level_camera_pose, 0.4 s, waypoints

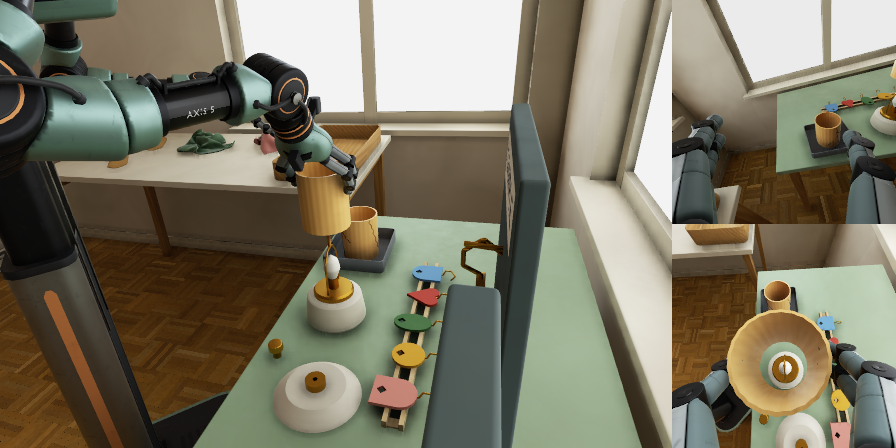R -45 279 732, 19 80 57, 95 0 -31, 83, tips 0 -54 146, 12 45 147, -12 45 147. L -159 254 1163, 91 32 -25, -35 29 -89, 126, tips 0 75 145, 12 -74 147, -12 -74 147. Base. Camera 578, -4 45 89, 100 8 0
R489570433519580557595500469083t500500500i500500500m500500500 L460563541591532475465529411126t500500500i500500500m500500500 B500500500

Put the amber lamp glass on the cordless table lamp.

R489592433519580557595500469068t500518500i500487499m500484499
